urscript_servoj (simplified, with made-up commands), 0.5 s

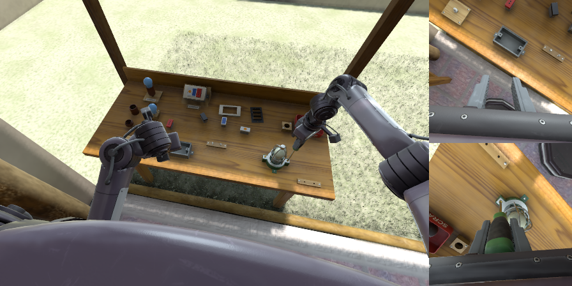R joints 63 20 -64 37 -77 -27 50, 601 -230 176, -1 0 -100, -74 67 0, 29. L joints -12 7 4 127 -52 -95 -102, 419 242 274, 37 20 -91, 48 -88 0, 34. Torso joints 923. Base. Head 11 57. Camera 123 14 840, 53 11 -84, 20 -98 0
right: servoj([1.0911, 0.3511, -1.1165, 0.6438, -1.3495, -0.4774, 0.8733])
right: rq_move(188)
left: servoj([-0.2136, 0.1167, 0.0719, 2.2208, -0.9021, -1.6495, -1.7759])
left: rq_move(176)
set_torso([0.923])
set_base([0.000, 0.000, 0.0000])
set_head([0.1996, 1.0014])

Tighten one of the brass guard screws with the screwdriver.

right: servoj([1.0117, 0.3298, -0.8766, 0.6270, -1.3630, -0.6787, 1.8802])
right: rq_move(255)
left: servoj([-0.2128, 0.1163, 0.0716, 2.2204, -0.9020, -1.6504, -1.7763])
set_base([0.000, 0.000, 0.0001])
